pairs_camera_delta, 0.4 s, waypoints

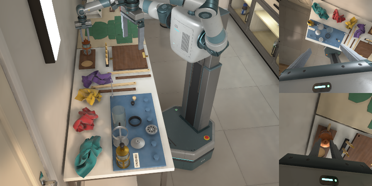R -446 -442 2338, 1 74 67, 96 -20 21, 38. L -32 -256 1379, 1 74 67, -56 -55 62, 128. Base. Camera 1377, -1 -74 -67

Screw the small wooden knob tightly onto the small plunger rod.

R: position x=+6 y=-30 z=-38 rotation rx=+0.0 ry=+0.0 rz=+0.0 grip=+6 | L: position x=+0 y=+0 z=+0 rotation rx=+0.1 ry=+0.0 rz=+0.0 | base forward=+0 left=+0 turn_left=+0.0
